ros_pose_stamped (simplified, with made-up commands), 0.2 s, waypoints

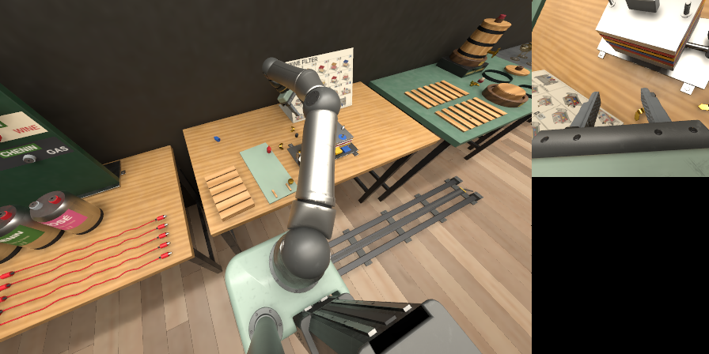R 613 -339 154, -34 -56 -76, -51 79 -35, 59. Base. Camera -3 121 677, 51 -23 -83, -41 -91 0
pose: {position: {x: 0.6133, y: -0.3394, z: 0.1544}, orientation: {x: 0.216, y: -0.913, z: 0.247, w: 0.243}}
gripper: {position: 0.0592}
base: {forward: 0.0000, left: 0.0000, turn_left: 0.000}

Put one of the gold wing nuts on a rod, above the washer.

pose: {position: {x: 0.6439, y: -0.3202, z: 0.0844}, orientation: {x: 0.395, y: -0.804, z: 0.242, w: 0.373}}
base: {forward: 0.0000, left: -0.0002, turn_left: 0.000}
